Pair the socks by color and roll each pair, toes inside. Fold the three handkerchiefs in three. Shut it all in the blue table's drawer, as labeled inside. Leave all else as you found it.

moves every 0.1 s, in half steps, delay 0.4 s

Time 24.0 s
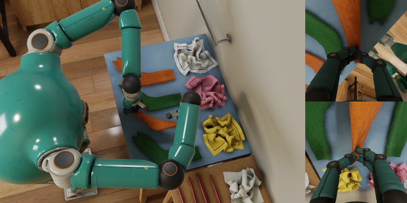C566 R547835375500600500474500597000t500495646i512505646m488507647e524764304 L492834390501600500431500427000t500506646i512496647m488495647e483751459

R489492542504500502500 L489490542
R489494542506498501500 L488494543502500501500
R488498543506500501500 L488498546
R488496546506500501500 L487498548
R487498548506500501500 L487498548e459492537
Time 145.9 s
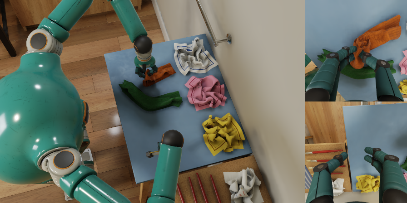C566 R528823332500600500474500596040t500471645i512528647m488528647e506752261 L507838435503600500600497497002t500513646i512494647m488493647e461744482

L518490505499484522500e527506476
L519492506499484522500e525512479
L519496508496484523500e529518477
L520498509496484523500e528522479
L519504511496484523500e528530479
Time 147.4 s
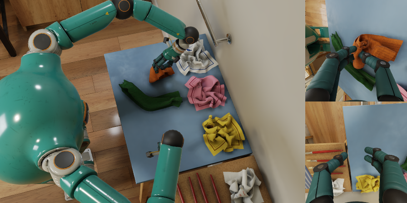C566 R528823332500600500474500596040t500471645i512528647m488528647e506753261 L521836440448582478576557532001t500512646i512494647m488493648e482762465

L502510501499496502500
L502506501
hold
L500500500
hold
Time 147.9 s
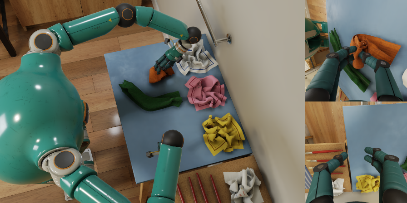C566 R528823332500600500474500596040t500471645i512528647m488528647e506753261 L523840441446579472570561536001t500512646i512494647m488493648e484770461

hold
L504502502499500502500m500511495
L507502504t500494497i500503497m500504497
L509500505505500491500t500506499i500489499m500490499
L509496505512500477500t500515500i500481499m500482499
L509494505516500470500t500516500i500481500m500481500
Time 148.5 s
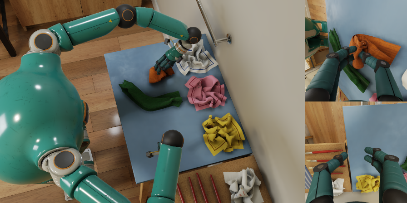C566 R528823332500600500474500596040t500471645i512528647m488528647e506753261 L523840441445579472570562536001t500512646i512494647m488493648e484770460

L507496504516500470500t500512500m500487500
L507496504515500469500t500505500i500494500m500495500
L509496505516500467500t500501500i500499500
L507498504517500468500
L508500502517500468500e478456515
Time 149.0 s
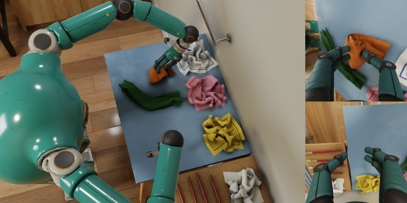C566 R528823332500600500474500596040t500471645i512528647m488528647e506753261 L526840442458589479578547541033t500526646i512476647m488476647e482764465

L508502502516500467500e480458512
L505502503516500470500
L505502503515500472500
L504506502514500474500
L502502501512500474500
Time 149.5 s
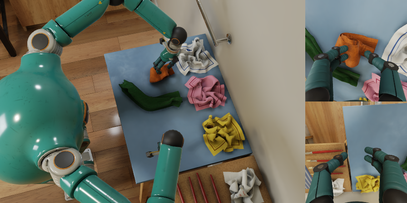C566 R528823332500600500474500596040t500471645i512528647m488528647e506753261 L528840443490599495588512546038t500529646i512473647m488473647e473749473

L498504499512500479500
L498506499511500481500
L499504497509500484500
L499502497505500491500
Li500499500
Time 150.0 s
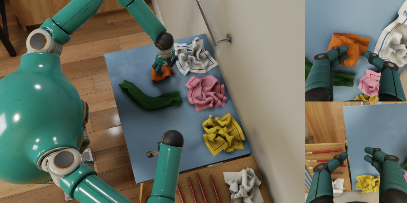C566 R528823332500600500474500596040t500471645i512528647m488528647e506752261 L529841444514599507587484546038t500529646i512473647m488473647e470742473

hold
hold
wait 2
L501496498499504502500t500498500i500501500m500502500
L503488495497510505500t500494499i500504499m500505499
L502480492495516509500t500498500i500502500m500502500
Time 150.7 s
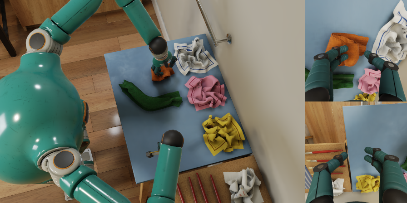C566 R528823332500600500474500596040t500471645i512528647m488528647e506752261 L529842444521597511586476545038t500529646i512473647m488473647e469740473

L499476490495518513500t500494499i500505499m500505499
L496482491495518513500t500501500i500500501m500499500
L489490492496516511500
L477498492495508509500
L472502489497502505500i500499500
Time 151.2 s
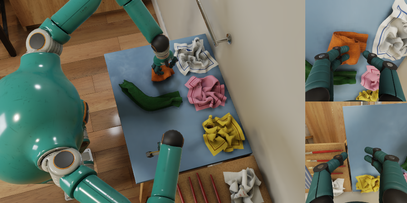C566 R528823332500600500474500596040t500471645i512528647m488528647e506752261 L529838442516599507592483536031t500525645i512476646m488477646e469740474

L473506492
L479508493
L489514496501500498500
L496520498501500494500
L498524499502500492500
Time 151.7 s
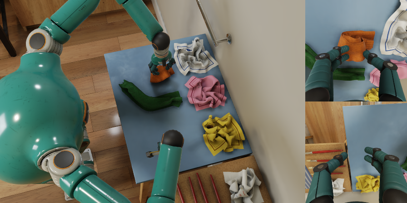C566 R528823332500600500474500596040t500471645i512528647m488528647e506752261 L523837440509600503595490530033t500526645i512475647m488475646e467740475

L500524500502500492500
L500520500
L498514499501500498500
L498508499501500498500
hold
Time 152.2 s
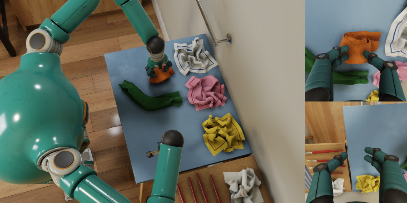C566 R528823332500600500474500596040t500471645i512528647m488528647e506752261 L522843439514599504594485530033t500526645i512475647m488475646e468741475

Lt500500501
hold
Lt500497500i500504500m500503500
L504502502501500498500t500495500i500505500m500504500
L505502503501500494500t500494500
L504502502502500492500t500495500i500505500m500504500
L504500502502500492500t500495500i500505500m500504500
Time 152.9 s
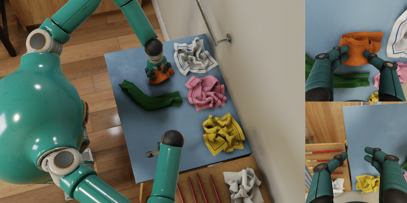C566 R528823332500600500474500596040t500471645i512528647m488528647e506752261 L522844439515599505594484529032t500526646i512476646m488476646e468742475

L504502500502500492500t500494500i500505500m500504500
L506502501503500490500t500494500i500505500m500504500e497506505
L506500501t500494499i500505500m500504500
L504500502t500494499i500505500m500504500e498514508
L505498503t500494500i500505500m500504501
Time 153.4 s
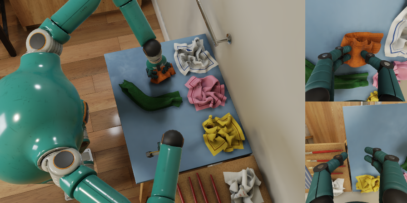C566 R528823332500600500474500596040t500471645i512528647m488528647e506752261 L523844439520598506593479529020t500519646i512482647m488481646e468742475

L505502503i500506500m500504500
Lt500494500i500506500m500505500
L504500502t500497499i500507499m500507499
Li500509498
L502500501i500509498m500507499
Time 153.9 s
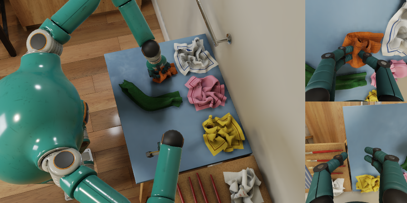C566 R528823332500600500474500596040t500471645i512528647m488528647e506753261 L524844440524597507592475529009t500513646i512487647m488485647e467744477

Li500506498m500507499
Li500503498m500507499
Lm500508499
Lm500508499
Lt500494498m500504498
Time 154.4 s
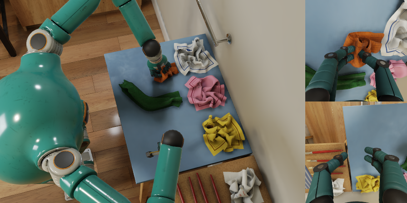C566 R528823332500600500474500596040t500471645i512528647m488528647e506753261 L525844440524597507592475529006t500514647i512491648m488490648e467744477

Lt500490496i500507497m500507496
Lt500486494i500510496m500510495
Lt500484493i500512496m500512495
Li500511496
hold
hold
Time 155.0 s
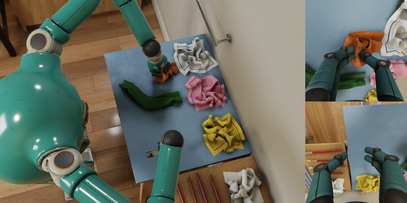C566 R528823332500600500474500596040t500471645i512528647m488528647e506753261 L525844440524597507592475529004t500513647i512491647m488492648e467744477

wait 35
L500496500500500504500
L500488500499500506500
L500480500497500510500
L499474502494500515500
L496472503495500518500
L495476502495500518500
L491480500494500519500
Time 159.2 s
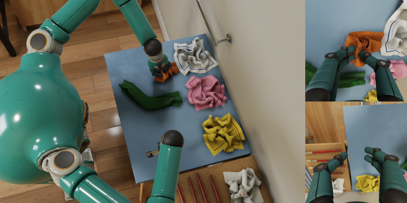C566 R528823332500600500474500596040t500471645i512528647m488528647e506753261 L525842440520598506593479529004t500513647i512491647m488492648e467743477

L487484502493500521500
L484486500493500521500
L477488501493500521500
L473490499493500521500
L470492500493500521500
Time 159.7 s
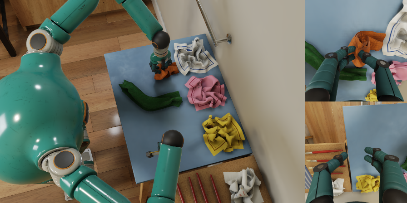C566 R528823332500600500474500596040t500471645i512528647m488528647e506753261 L522836440502600501595498530003t500512647i512491648m488492648e467743477

L470496500495500522500
L474498502495500522500
L474500502493500521500
L474502502492500523500
L474506502492500523500
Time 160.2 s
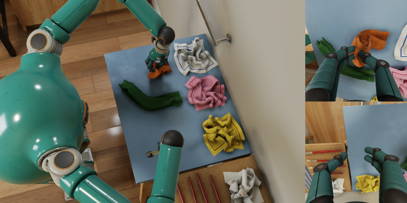C566 R528823332500600500474500596040t500471645i512528647m488528647e506753261 L515833440482598494594518529003t500512646i512491648m488492648e467744478

L475506500494500524500
L477506501495500522500
L481506501495500518500
L486506501495500513500
L490504501498500508500
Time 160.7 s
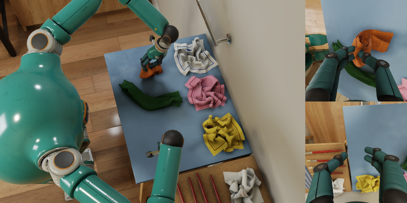C566 R528823332500600500474500596040t500471645i512528647m488528647e506753261 L507834440462592488588540527003t500512646i512491648m488492648e469749477

L494502499498500504500
hold
L500500500
hold
hold
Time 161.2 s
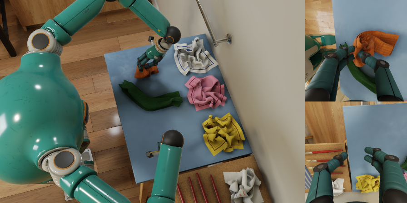C566 R528823332500600500474500596040t500471645i512528647m488528647e506753261 L503835440452587485583550526003t500511646i512491648m488492648e470752477

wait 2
L503500504500500504500
L506502506498500508500
L510504510495500513500
L513504514494500519500
L515506515493500521500
L513508514493500521500
